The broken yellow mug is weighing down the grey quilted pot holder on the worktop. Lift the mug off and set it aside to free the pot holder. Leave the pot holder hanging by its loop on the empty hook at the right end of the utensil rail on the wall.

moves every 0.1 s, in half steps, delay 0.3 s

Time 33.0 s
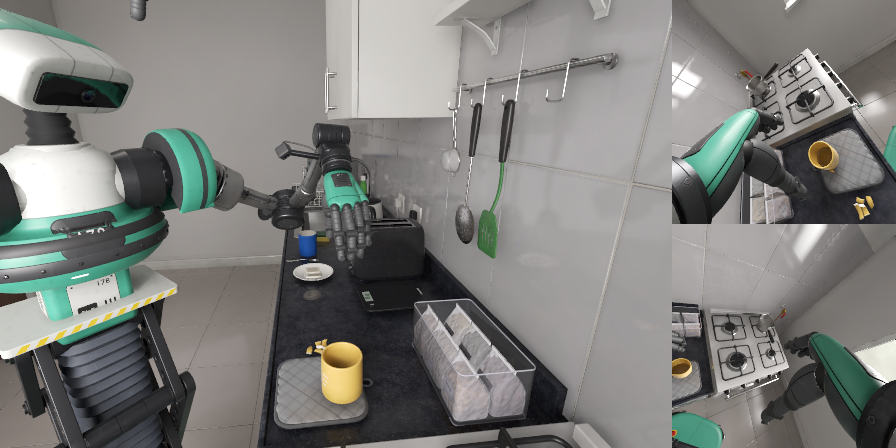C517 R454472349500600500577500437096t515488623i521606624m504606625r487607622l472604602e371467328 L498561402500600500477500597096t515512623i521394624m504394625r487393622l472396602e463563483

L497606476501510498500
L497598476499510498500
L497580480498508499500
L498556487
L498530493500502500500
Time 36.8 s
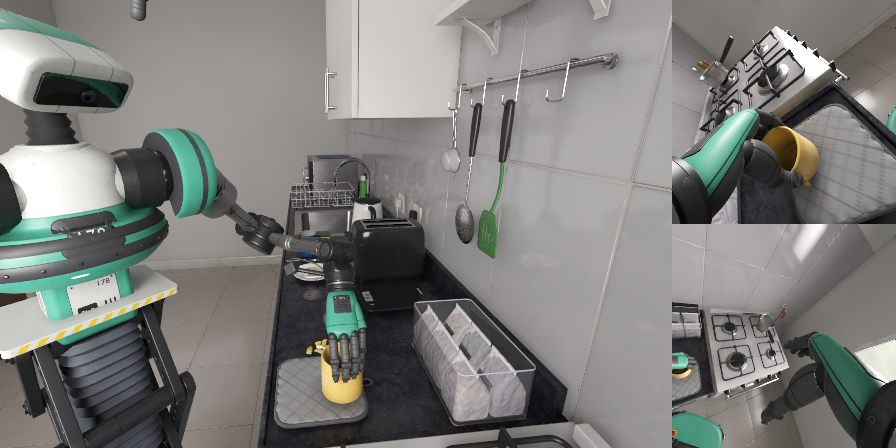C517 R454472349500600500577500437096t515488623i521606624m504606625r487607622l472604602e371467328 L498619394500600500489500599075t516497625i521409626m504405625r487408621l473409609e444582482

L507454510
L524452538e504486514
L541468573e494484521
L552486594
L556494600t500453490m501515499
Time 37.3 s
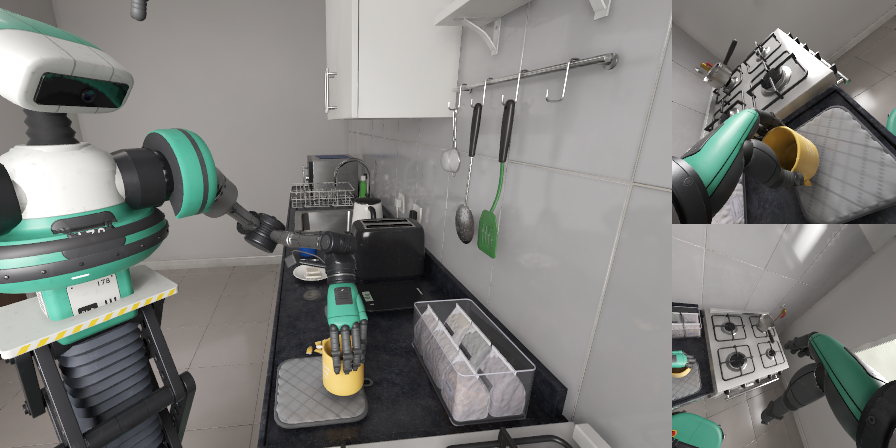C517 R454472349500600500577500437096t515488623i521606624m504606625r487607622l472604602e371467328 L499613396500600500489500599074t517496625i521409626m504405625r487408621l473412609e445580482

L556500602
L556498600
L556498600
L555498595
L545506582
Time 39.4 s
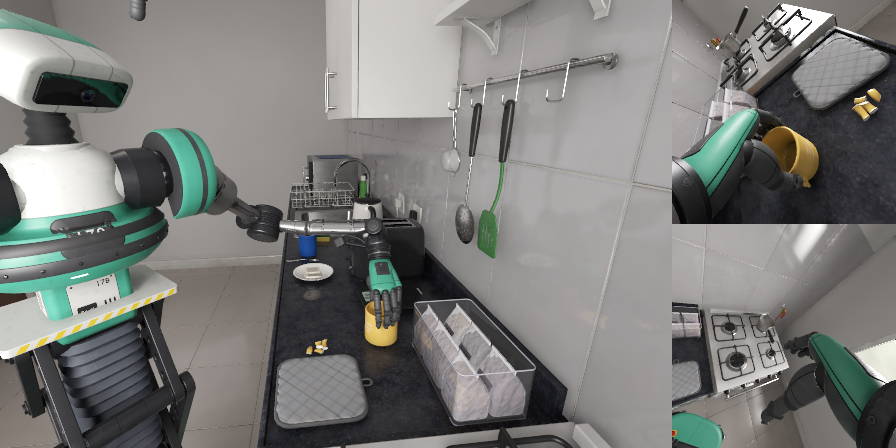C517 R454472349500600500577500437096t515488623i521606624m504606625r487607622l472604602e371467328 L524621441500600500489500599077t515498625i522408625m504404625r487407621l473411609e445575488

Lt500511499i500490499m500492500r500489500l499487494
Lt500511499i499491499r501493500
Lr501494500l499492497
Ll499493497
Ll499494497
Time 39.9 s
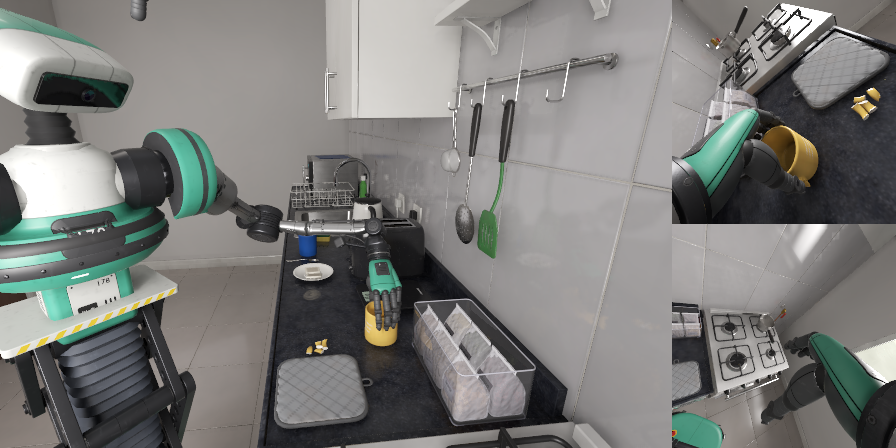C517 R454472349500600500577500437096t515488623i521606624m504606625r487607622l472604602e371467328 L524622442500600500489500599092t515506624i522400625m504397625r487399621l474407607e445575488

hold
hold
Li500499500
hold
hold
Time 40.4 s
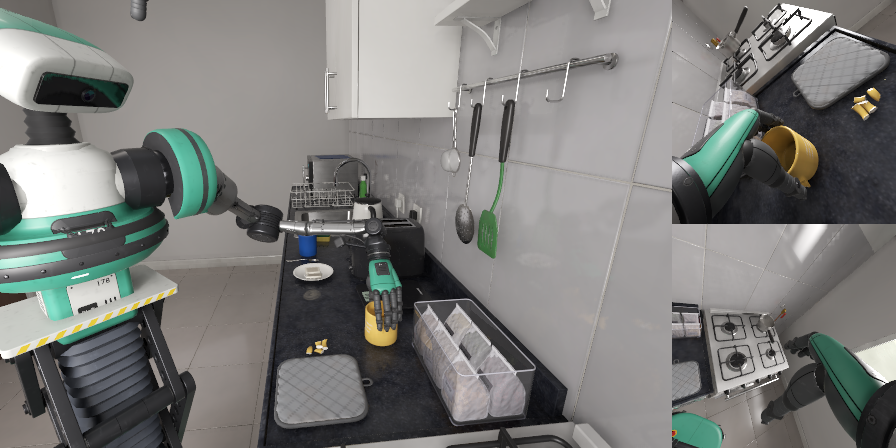C517 R454472349500600500577500437096t515488623i521606624m504606625r487607622l472604602e371467328 L524622442500600500489500599096t515512623i521395624m504394625r488393621l472396602e445575488

hold
hold
L500498500
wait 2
L500494500
L500474500
L499452496501500498500t500497501i500503501m500503500r500503500l500502501
L491442474506502493500t500492502i500509501m500508500r500509500l500506503
L482448449510502486500t500489501i500511500m500512500r500512500l500508504
L471468423517504478500t500488500i500510499m500512500r500512500
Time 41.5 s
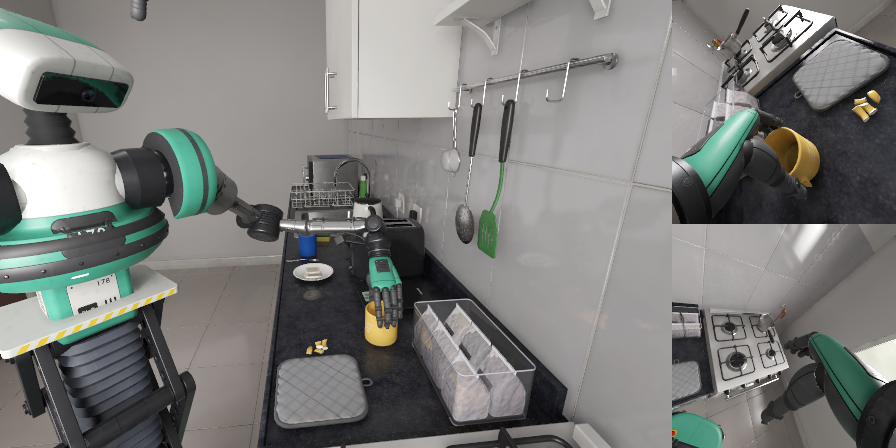C517 R454472349500600500577500437096t515488623i521606624m504606625r487607622l472604602e371467328 L524618442500600500489500599096t515512623i521396625m504394625r488393621l472396602e445575489

L463492406521504471500t500490499i500509499m500512500r500512500l500504502
L462516401522506469500t500495500m500505500r500505500l500507503
L464536408522506469500i500502500m500501500r500504500l501508503
L469556422519504472500t500489500i500505500m500502500
L475568436516504473500t500498500i500501500
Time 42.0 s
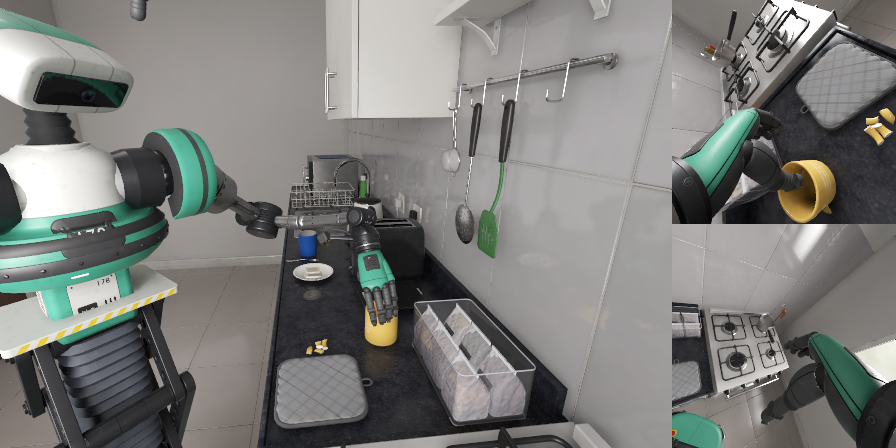C517 R454472349500600500577500437096t515488623i521606624m504606625r487607622l472604602e371467328 L519610425517598513490488599069t515496624i521412625m504412625r488411621l472405607e444573490

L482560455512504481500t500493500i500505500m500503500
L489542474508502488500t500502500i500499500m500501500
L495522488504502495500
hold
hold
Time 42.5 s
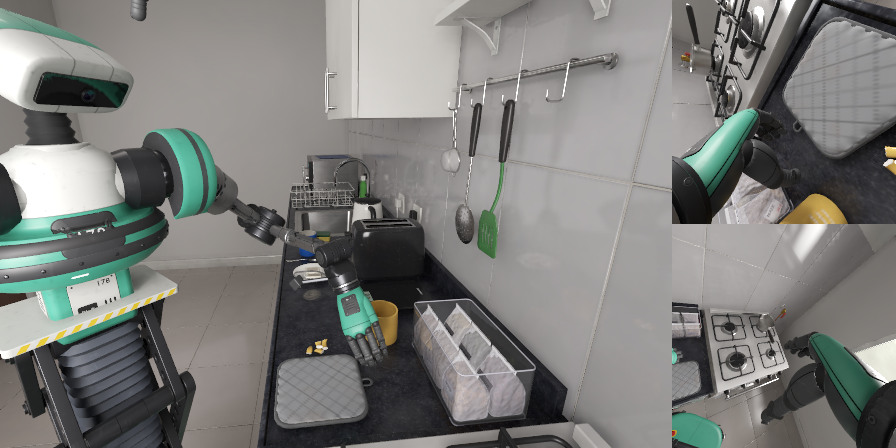C517 R454472349500600500577500437096t515488623i521606624m504606625r487607622l472604602e371467328 L513624409538589527490475596059t515489625i521417625m504414625r488413622l473412609e445576487

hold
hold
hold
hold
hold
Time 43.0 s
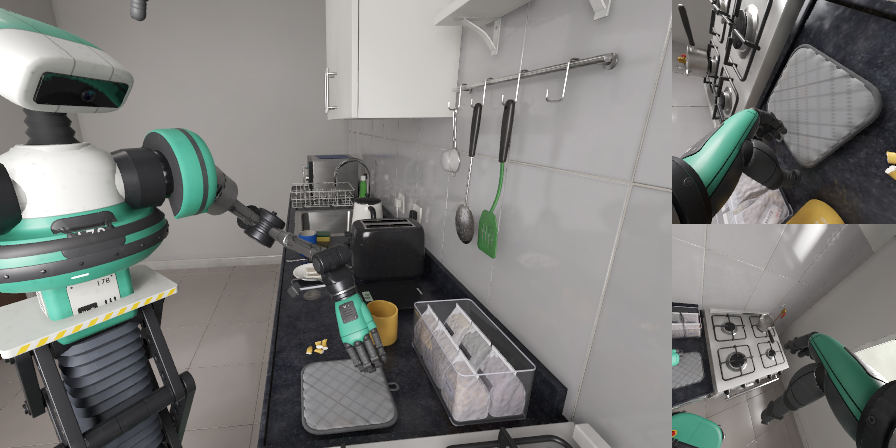C517 R454472349500600500577500437096t515488623i521606624m504606625r487607622l472604602e371467328 L513626409539588528490474596062t515491624i521415625m504414625r488413622l473412609e445578486

L518502497
L538504492
L551502488
L556504485
L560504486
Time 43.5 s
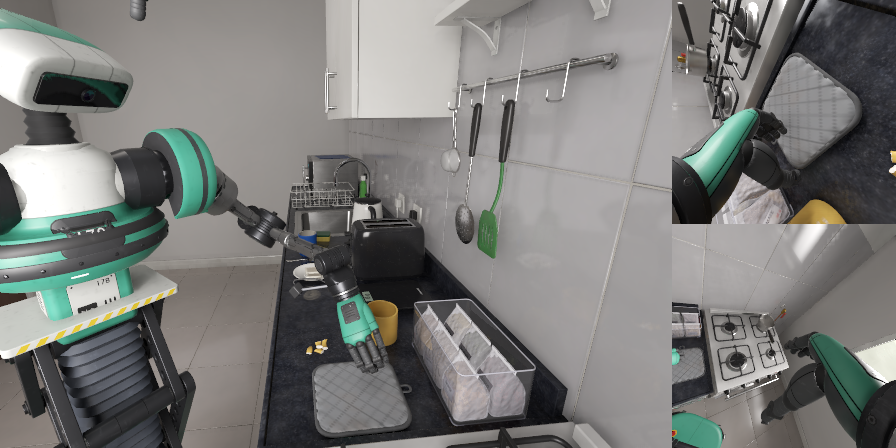C517 R454472349500600500577500437096t515488623i521606624m504606625r487607622l472604602e371467328 L515626408539588528490474596062t515491624i521415625m504414625r488413622l473412609e445578485

L558504486
L547508489
L533514493501500498500
L518522497
L507524498
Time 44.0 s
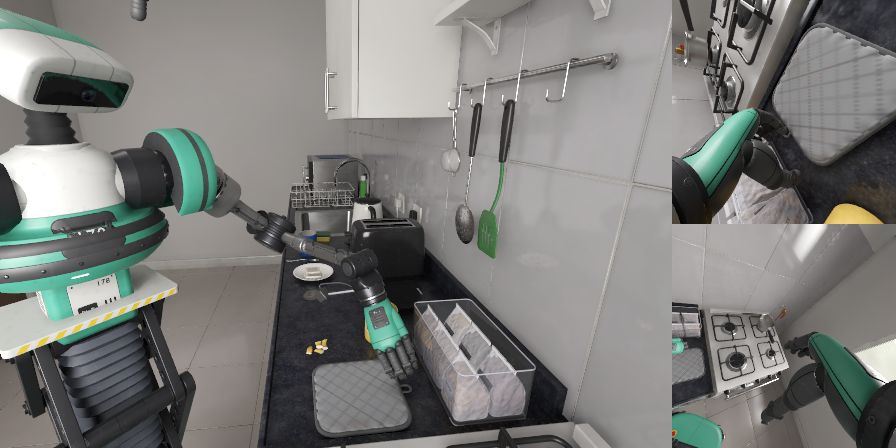C517 R454472349500600500577500437096t515488623i521606624m504606625r487607622l472604602e371467328 L530627405539588528490474596062t515491624i521415625m504414625r488413622l473412609e454579477

L500526500
L500522500
L499514502
L498508501i501498501
L498506501
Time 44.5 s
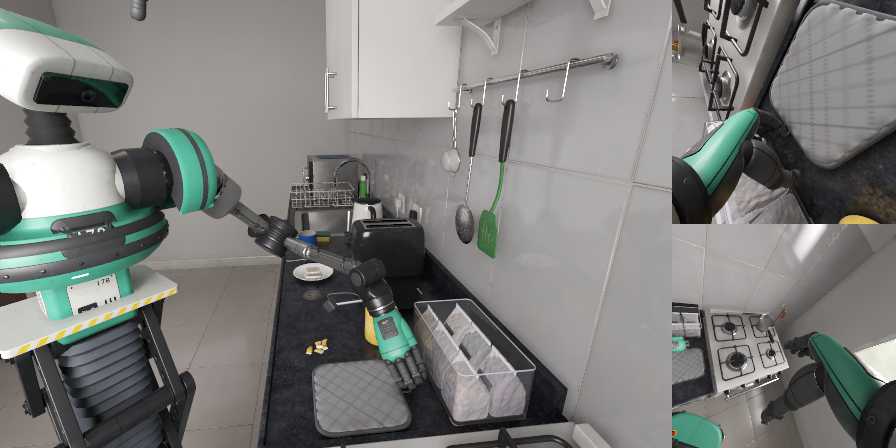C517 R454472349500600500577500437096t515488623i521606624m504606625r487607622l472604602e371467328 L533633404540588528490474596062t515491624i520415625m504414625r488413622l473412609e455580473

Li502497501
L496506501
L475506499i503496500
L451506496
L433506495i503496500
L426506495i503496500
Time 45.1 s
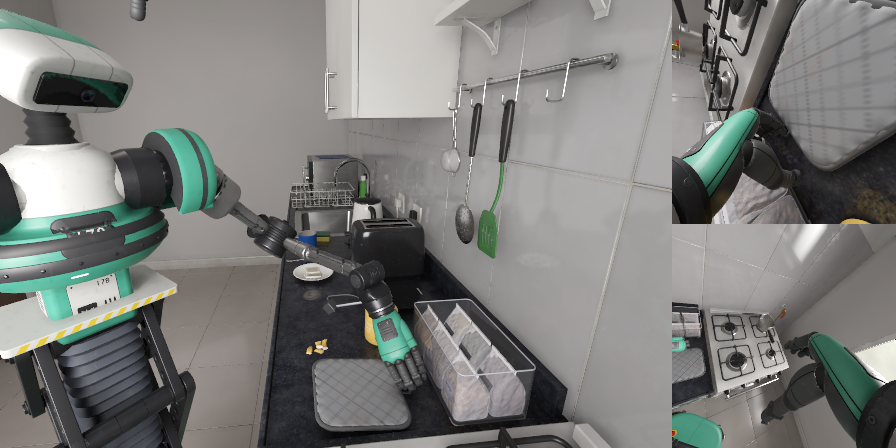C517 R454472349500600500577500437096t515488623i521606624m504606625r487607622l472604602e371467328 L533633404540588527489475596061t515491624i520416626m504414625r488413622l473412609e455581473

L424506497
L424506497
L423506494e463510518
L423506494
L423506494
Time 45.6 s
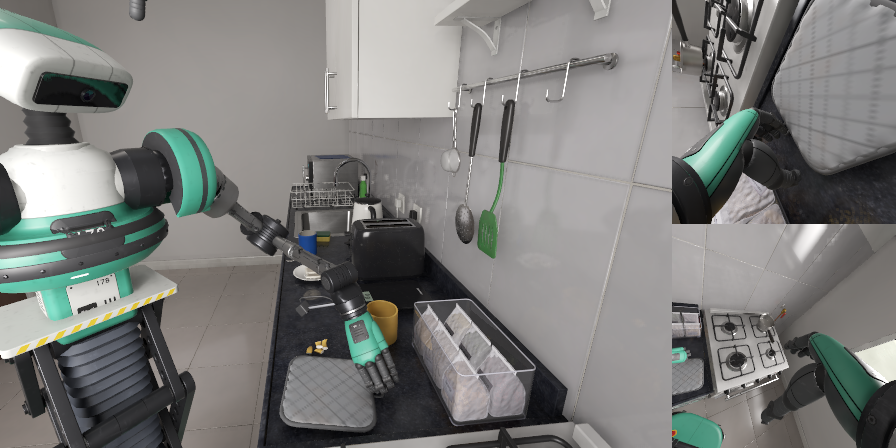C517 R454472349500600500577500437096t515488623i521606624m504606625r487607622l472604602e371467328 L517633402540587527489475596062t515491624i521414626m504414625r488413622l473412609e448581479

L424506495
L435506495
L451506498
L471506500
L487506500
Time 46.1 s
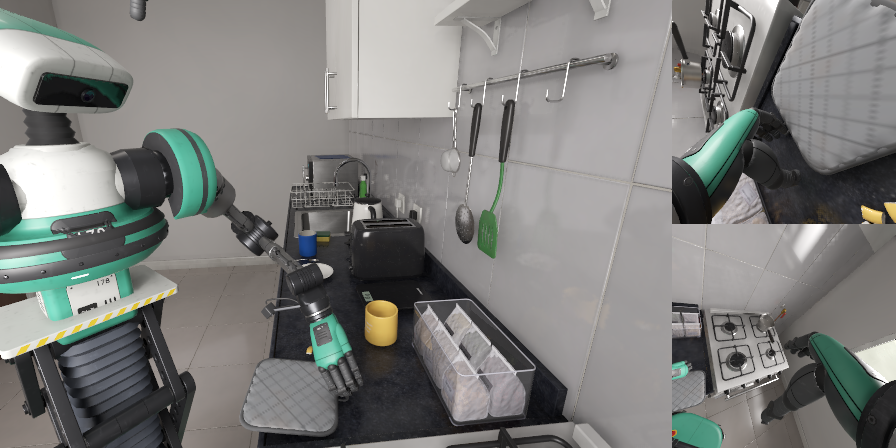C517 R454472349500600500577500437096t515488623i521606624m504606625r487607622l472604602e371467328 L498633400540587527489475596062t515491624i521414626m504414625r488413622l473412609e440583484

hold
Li502498499
L496502501t500497500i501501500m500503500r500503500l500501500
L496480501t500492500i500507500m500508500r500508500l500507500
L494458500505506497500t500488500i500513500m500512500r500512500l500511500
L487458502511518484500t500494500i499508500m500507500r500507500l499506499
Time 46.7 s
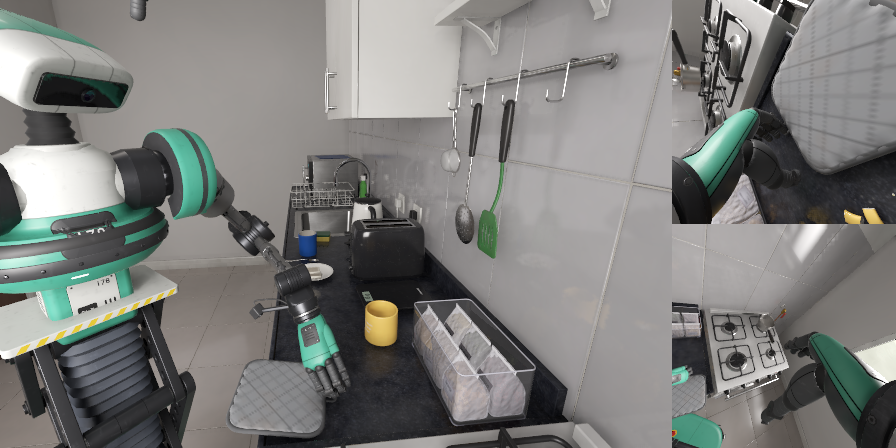C517 R454472349500600500577500437096t515488623i521606624m504606625r487607622l472604602e371467328 L494633400540587527489475596062t515491624i521414625m504414625r488413622l473412609e437583485

L478476504518530474500t501489498i499505499m500503499r500505500l499505499
L469490506522536469500t500501500i500501500m500502500l499500500
L469492506525538466500t500499500m500501500r500503500l500503500
L469494506525540466500t501484496i500510499m500506499
L471496506525540466500t500499500i500501500m500502500
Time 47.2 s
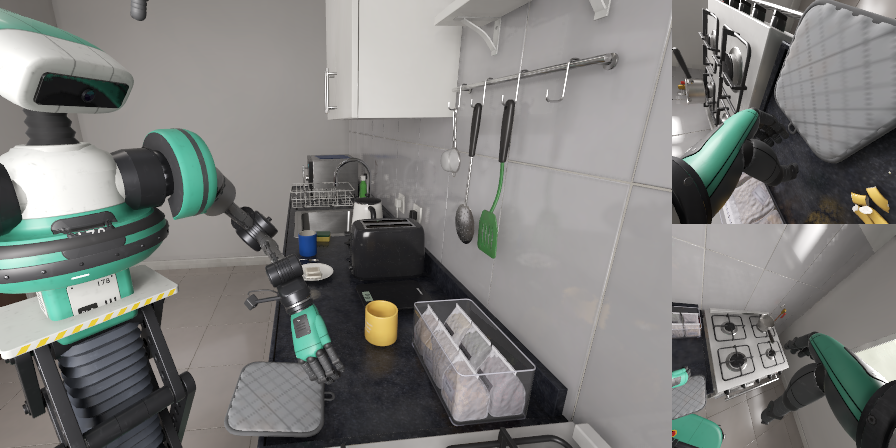C517 R454472349500600500577500437096t515488623i521606624m504606625r487607622l472604602e371467328 L491627400551581528498469595040t515480624i521425625m504425625r488424622l472423609e439580488

L471496506523540465500t500492499i500504500m500503500
L471496506523540465500t499508502i500497501m500499501
L471496508524540467500
L472496509524538467500
L472496509523538465500m500499500
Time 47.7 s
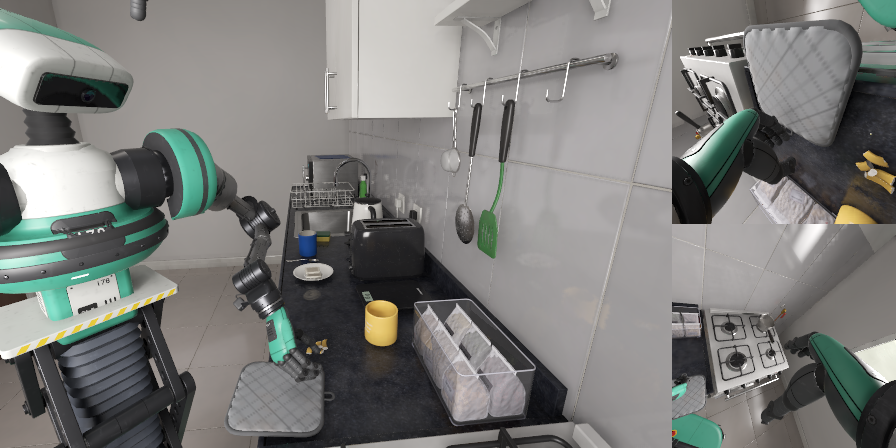C517 R454472349500600500577500437096t515488623i521606624m504606625r487607622l472604602e371467328 L485624401581555520516447583028t515473623i521430625m504429625r488427622l472425609e440573493

L472496509523540465500
L472494511525540466500
L470494510525540466500
L459496513523540465500
L442496514523540465500
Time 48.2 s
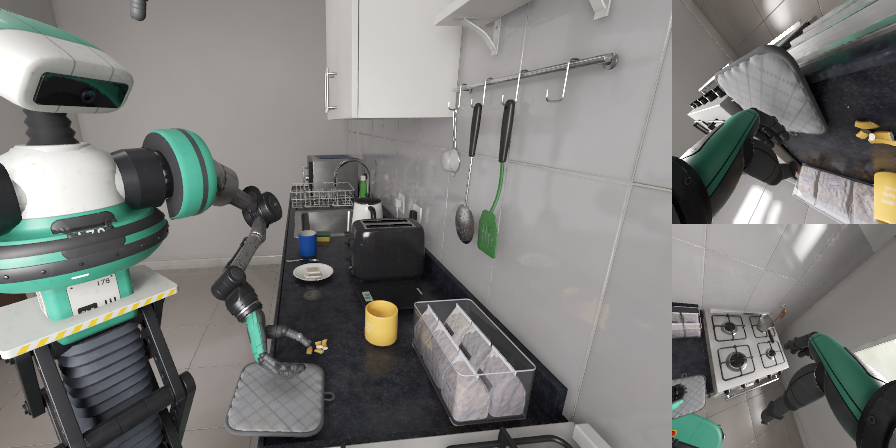C517 R454472349500600500577500437096t515488623i521606624m504606625r487607622l472604602e371467328 L478622402596526497522425563035t515478624i521428625m504428625r488427622l472425609e442566497

L420496516525538466500
L405496518525538466500
L394496519523538465500
L391496518522540467500
L399506518523538471500
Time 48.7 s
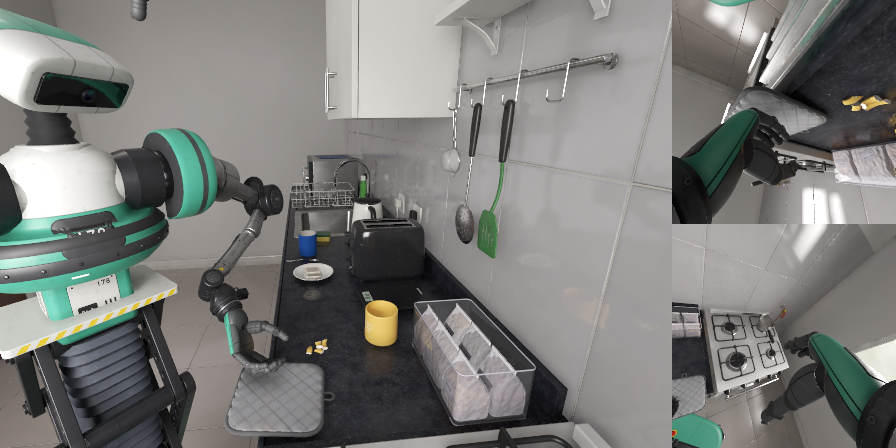C517 R454472349500600500577500437096t515488623i521606624m504606625r487607622l472604602e371467328 L466620404594501466514408538035t515478624i521428625m504428625r488427622l472425609e442561500

L416522517525536478500
L461550513526524495500
L504572509526512512500
L526566503518504516500
L523546500513502512500
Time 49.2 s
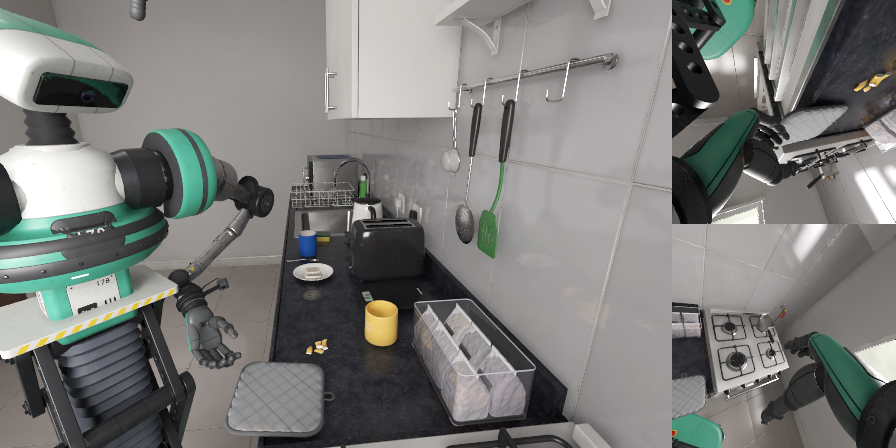C517 R454472349500600500577500437096t515488623i521606624m504606625r487607622l472604602e371467328 L439621408576489436498401515035t515478624i521428625m504428625r488427622l472426609e434560503

L512522501
hold
hold
hold
L515500492
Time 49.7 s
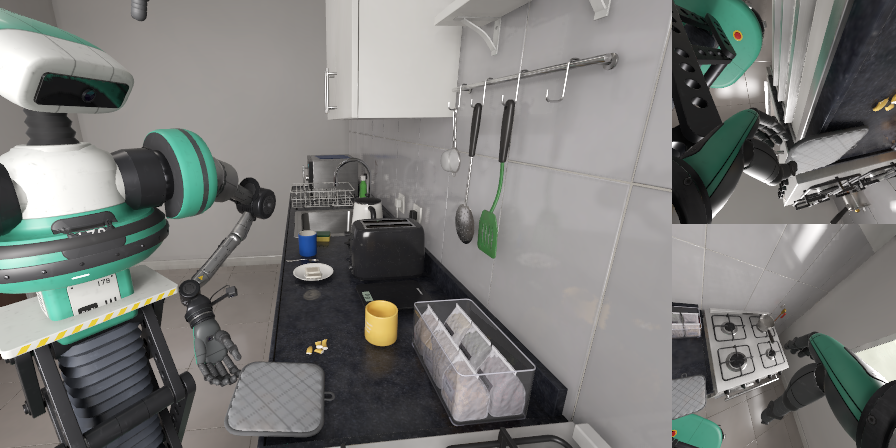C517 R454472349500600500577500437096t515488623i521606624m504606625r487607622l472604602e371467328 L442635409572505431507400500035t515478624i521428625m504428625r488427622l472426609e436562502

L529502486500498500500
L541504481500496500500
L542504479
L537502482500498500500
L527500485500498500500
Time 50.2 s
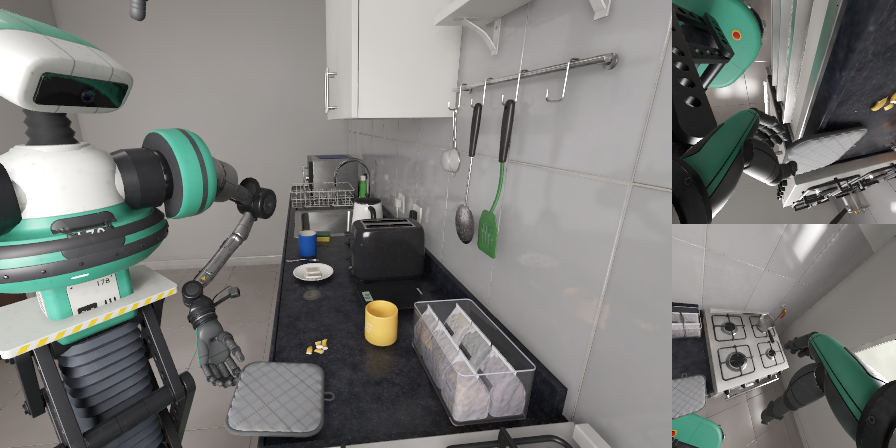C517 R454472349500600500577500437096t515488623i521606624m504606625r487607622l472604602e371467328 L443635408572505431507400500035t515478624i521428625m504428625r488427622l472426609e437562501

L514500494
hold
hold
L500500500t500497500i500503500m500503500r500503500l500503500
Lt500495500i500505500m500505500r500505500l500506500
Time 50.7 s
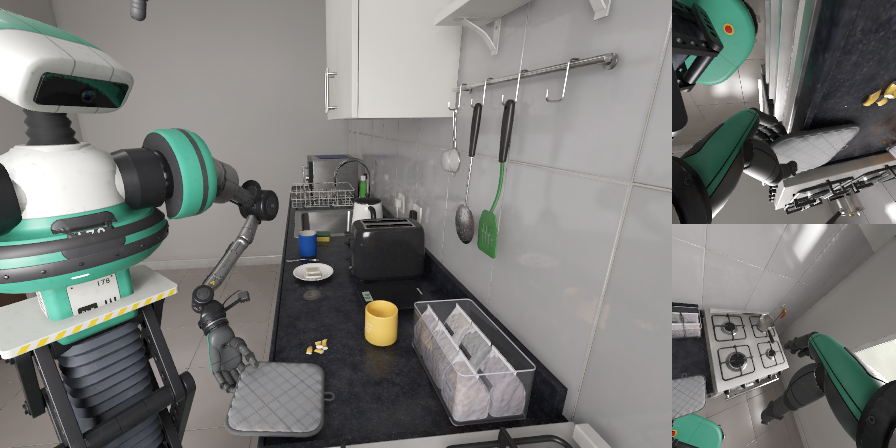C517 R454472349500600500577500437096t515488623i521606624m504606625r487607622l472604602e371467328 L452636404574505433507400500035t515478624i521428625m504428625r488427622l472426609e439564500

Lt500495500i500505500m500505500
Lt500496500i500506500m500505500r500505500l500505500
Lt500496500i500505500m500505500r500505500l500505500
Lt500496500i500506500m500505500r500505500l500505500
Lt500496500i500506500m500505500r500505500l500505500
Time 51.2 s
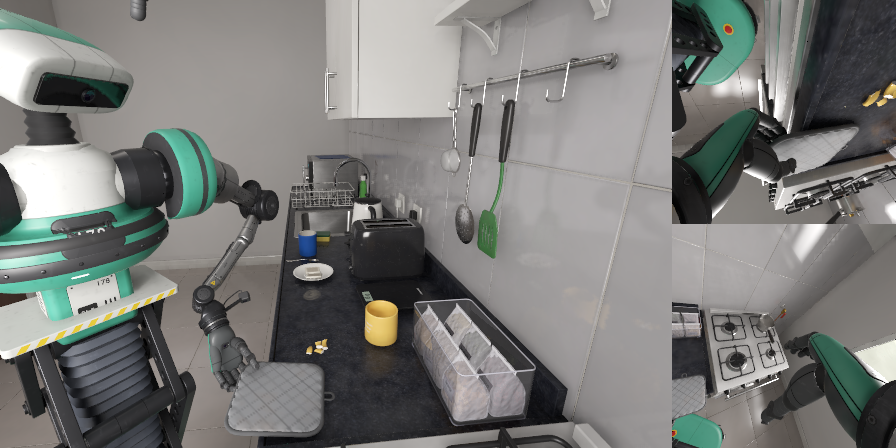C517 R454472349500600500577500437096t515488623i521606624m504606625r487607622l472604602e371467328 L452636404574505433507400500026t515474624i521433626m504432625r488432622l472431609e439564500

Lt500496500i500506500m500505500r500505500l500505500
Lt500496500i500506500m500505500r500505500l500505500
Lt500496500i500507500m500505500r500505500l500505500
Lt500495500i500507500m500505500r500505500l500505500
Lt500500499i500501499m500506500r500505500l501505500
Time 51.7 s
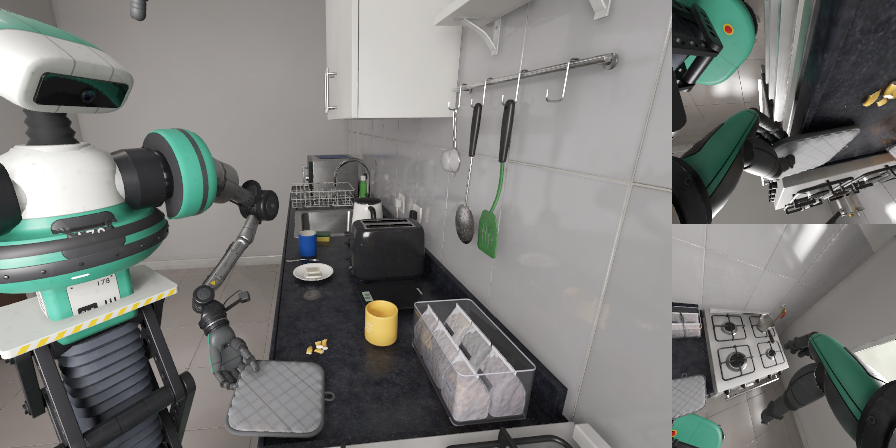C517 R454472349500600500577500437096t515488623i521606624m504606625r487607622l472604602e371467328 L452636404574505433507400500011t515467624i521442626m504441626r488440622l472439609e439564500

Lt501490497i499508497m500502498r500507500l501507500
Lt503472488i499515493m500505496r500507500
Lt506457478i498521490m501508495r500505498
Lt507453473i498522488m501509495r501507496l500501500
Lt506453473i497524487m501510495r501508496l500501500
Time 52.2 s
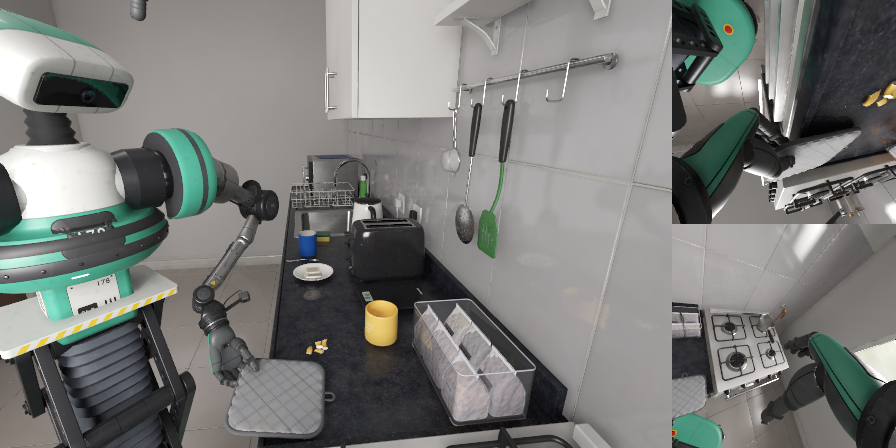C517 R454472349500600500577500437096t515488623i521606624m504606625r487607622l472604602e371467328 L452636404574505433507400500006t515468625i521448626m504447626r488448622l472447609e439564500

Lt505456475i497528486m500511495r501506497
Lt505458475i497529485m500512494r501507497
hold
hold
L500476500500500492500
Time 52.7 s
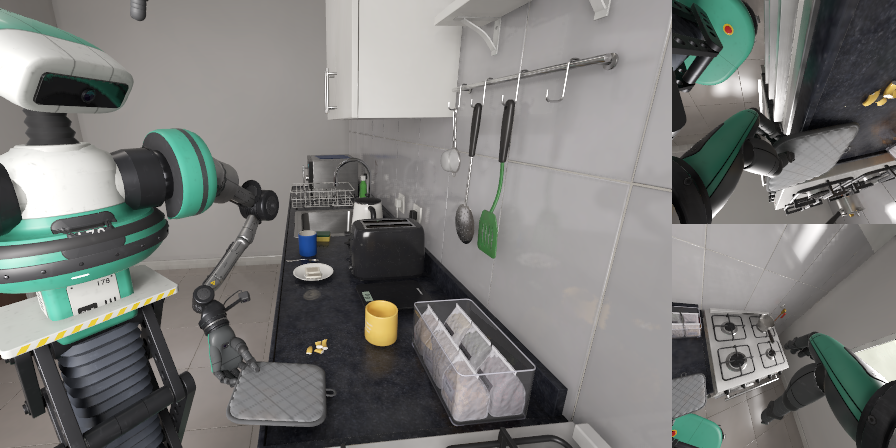C517 R454472349500600500577500437096t515488623i521606624m504606625r487607622l472604602e371467328 L452636404574505433507400500002t516463624i521445627m504447625r487449622l473451609e439564500

L502450499501498484500
L520428489503494476500
L540418478506488473500t503458475i496530484r502506497
L561420468506482473500
L573428463505478474500
L578434460505476476500
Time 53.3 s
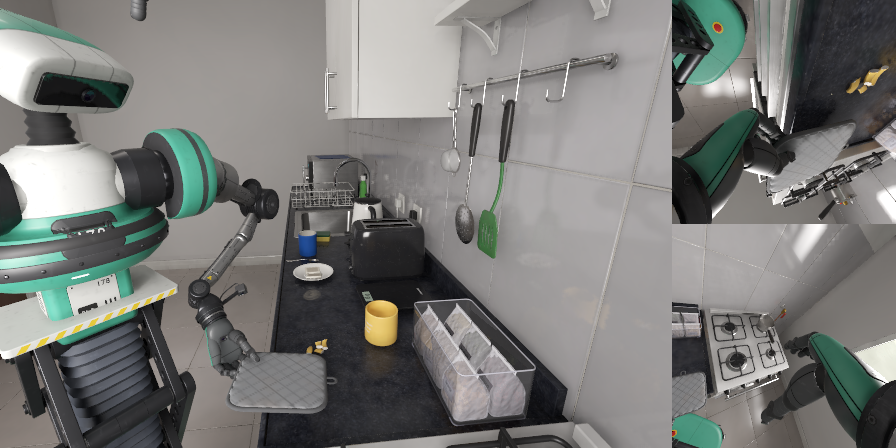C517 R454472349500600500577500437096t515488623i521606624m504606625r487607622l472604602e371467328 L454627403575499434498400499002t518463624i522446627m505447625r487451622l473451609e439563500

L578434460505474476500
L578434460505476476500t502458475
L580432463506476479500
L581432465506478479500
L582430470506482479500
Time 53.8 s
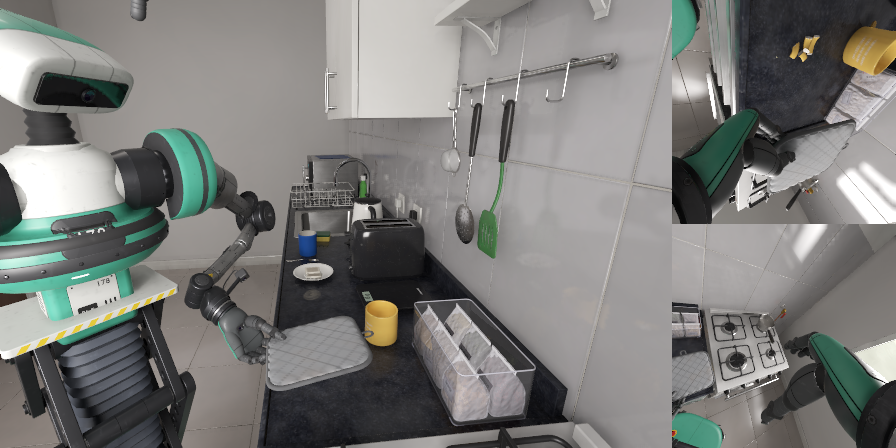C517 R454472349500600500577500437096t515488623i521606624m504606625r487607622l472604602e371467328 L472608395584485449477403491002t518464624i522446627m505447625r488451622l473451609e436574494

L580428477504484478500
L580426484506486481500
L579424488506488481500
L579422494506492481500t501458475
L577422500506494481500
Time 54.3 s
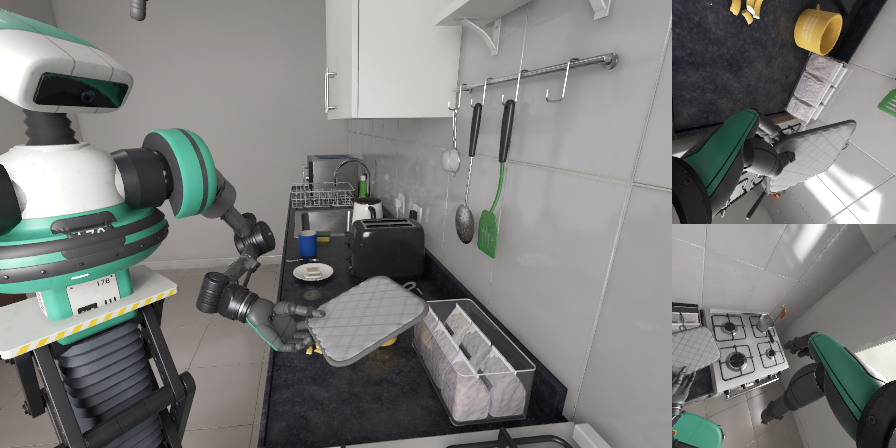C517 R454472349500600500577500437096t515488623i521606624m504606625r487607622l472604602e371467328 L491592388588472462463409481002t517464624i522446627m505447625r488451622l473451609e439586480

L578420504508496481500
L576420510507498483500
L575418516506500485500
L574418519506502485500
L573418521508504486500
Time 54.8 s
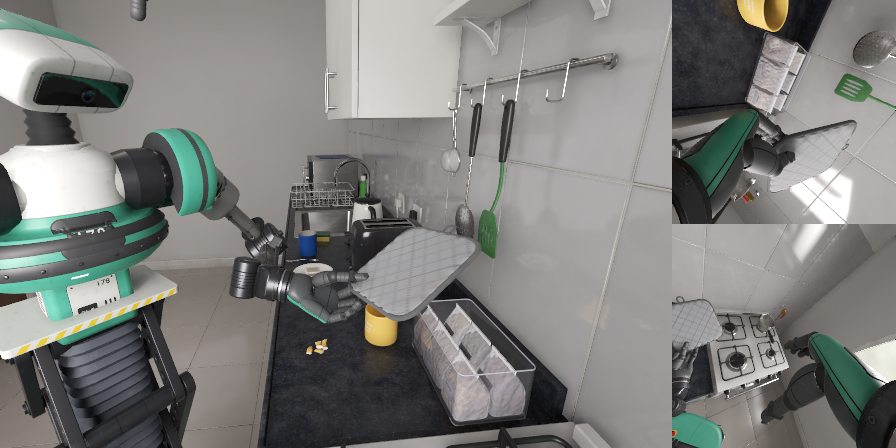C517 R454472349500600500577500437096t515488623i521606624m504606625r487607622l472604602e371467328 L513570387585459468450418472002t517464624i522446627m505447625r488451622l473451609e449585473

L573418521508504486500
L570418523508504486500t500458476
L567422522506504485500e523460515
L561432520506504487500
L546448513505504491500
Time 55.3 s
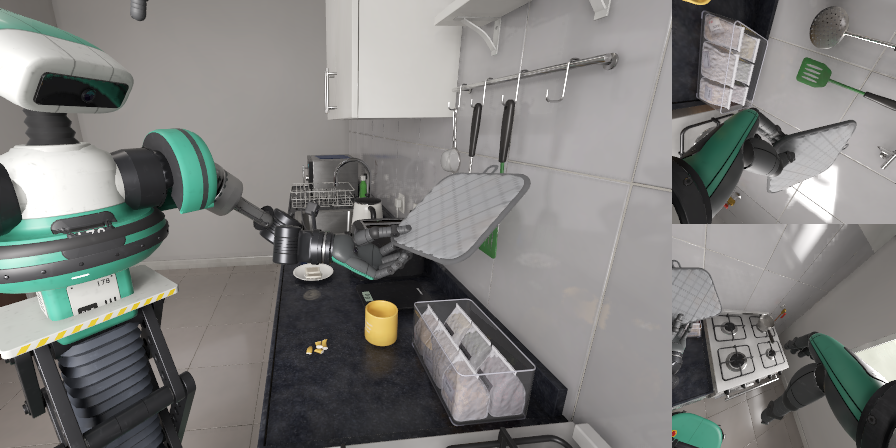C517 R454472349500600500577500437096t515488623i521606624m504606625r487607622l472604602e371467328 L532549392579450463439428468002t517464624i522446627m505447625r488451622l473451609e459574476

L531464509504502495500
L513482504
hold
hold
hold
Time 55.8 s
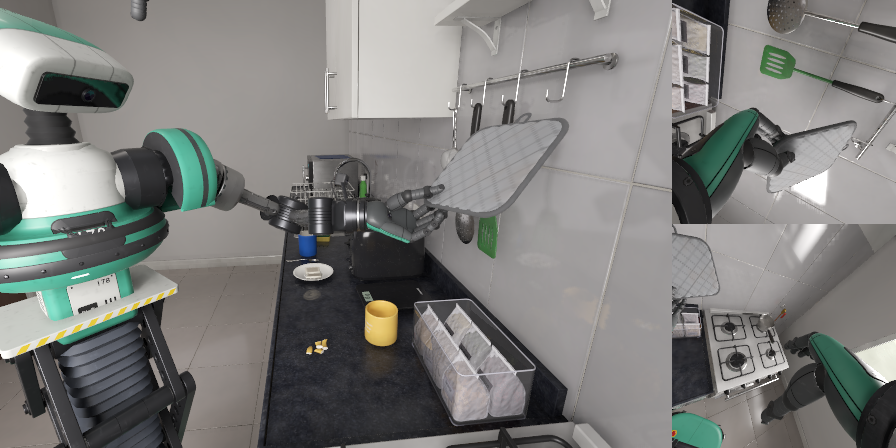C517 R454472349500600500577500437096t515488623i521606624m504606625r487607622l472604602e371467328 L544534396573445458432435466002t517464624i522446627m505447625r488451622l473451609e464566479

L500498500
L501488502
L505470504
L511454505
L515448504t499458476i496530484r501507496
L520454504
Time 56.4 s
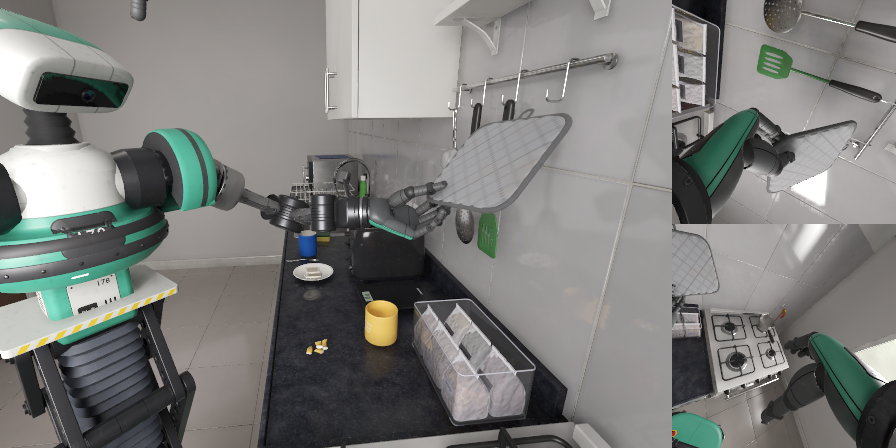C517 R454472349500600500577500437096t515488623i521606624m504606625r487607622l472604602e371467328 L545532396573445458432435466002t517464624i522446627m505447625r488451622l473451609e465565479

L524466503
L526482503
L520498502
L514510502
L510516501
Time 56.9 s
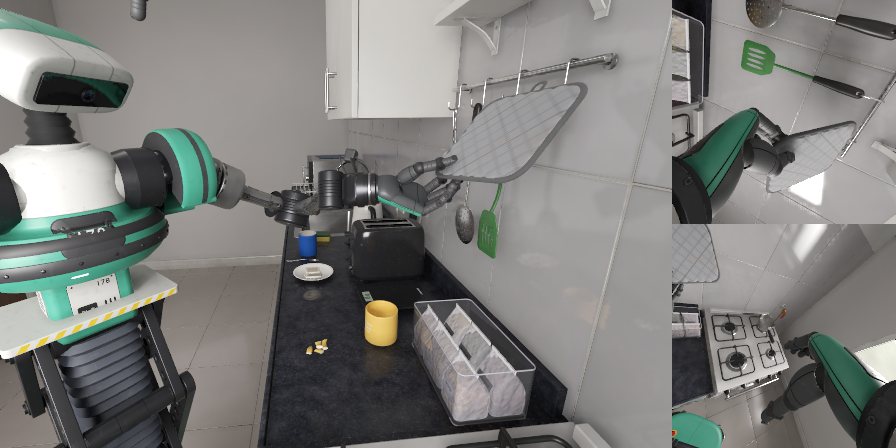C517 R454472349500600500577500437096t515488623i521606624m504606625r487607622l472604602e371467328 L550521397572445459432435466002t517464624i522446627m505448625r487451621l473451609e468561478

L506516502
L504516501
L502510501t499458476r502508496
hold
hold
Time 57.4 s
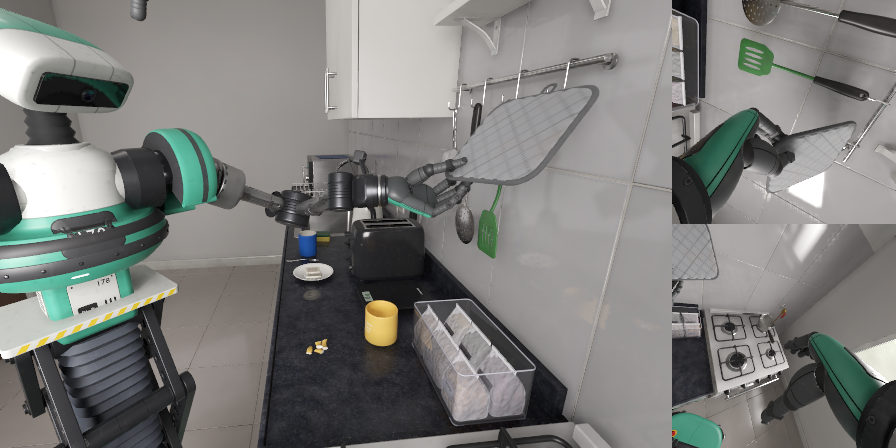C517 R454472349500600500577500437096t515488623i521606624m504606625r487607622l472604602e371467328 L554523398573445458432435466002t517464624i522446627m505448625r487451621l473451609e468562477

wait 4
L498498499
hold
hold
hold
L508506507502504494500t498458476i496531483
L516514511503506490500
L521520514504508487500e483502522
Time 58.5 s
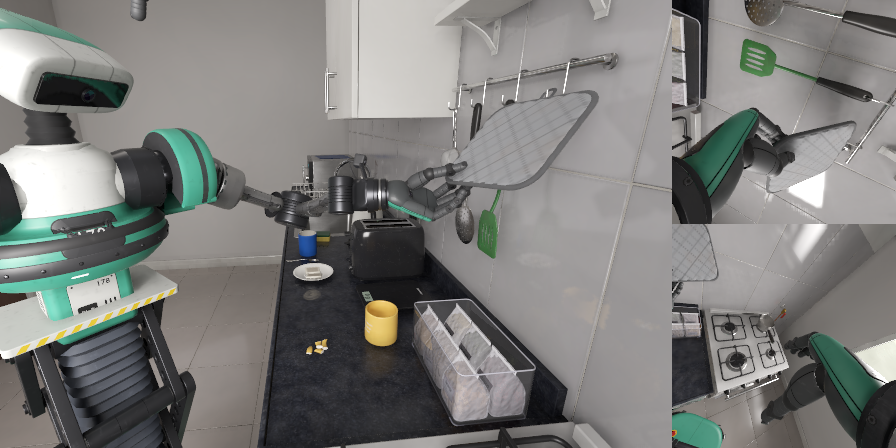C517 R454472349500600500577500437096t515488623i521606624m504606625r487607622l472604602e371467328 L554524398573445458432435466002t516464624i522446627m505448625r487451621l473451609e468562477

L523520515504510487500e485504516
L532524513499512481500
L541528510497514474500
L548534508496516470500
L550534508497516468500
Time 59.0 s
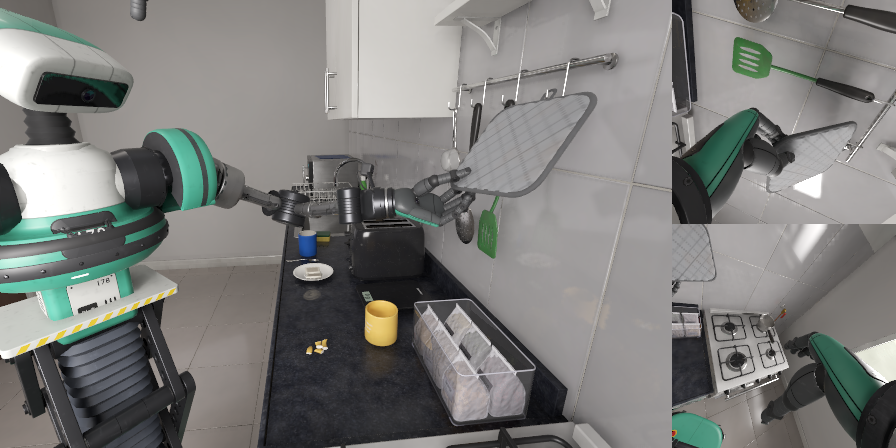C517 R454472349500600500577500437096t515488623i521606624m504606625r487607622l472604602e371467328 L557527400565441453425442469002t516464624i522446627m505448625r487451621l473451609e465562481

L550534508499512468500e493554444
L546532505502508471500e512522453
L537520502502506478500e522494473
L525512501501506484500e521486485
hold
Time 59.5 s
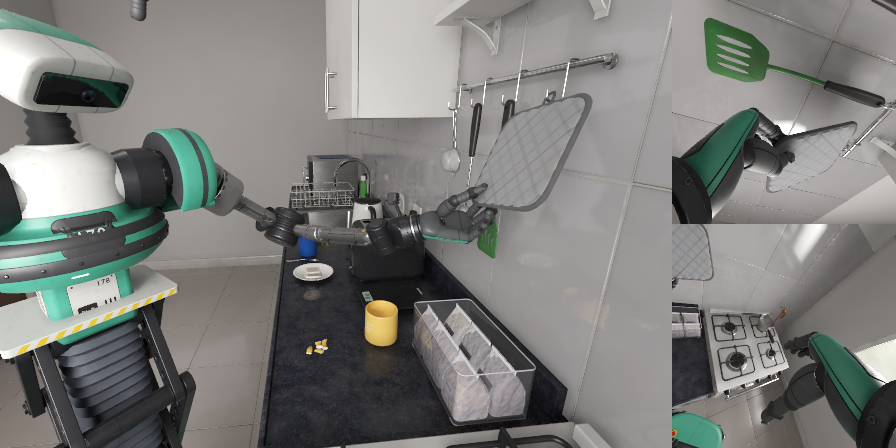C517 R454472349500600500577500437096t515488623i521606624m504606625r487607622l472604602e371467328 L568535403542425449409463480002t516464624i522446627m505448625r487451621l473451609e462575472

hold
L498498499
hold
Lt499465484i497525488m500509496r502507496
Lt498486495i499510496m500503498r501503499
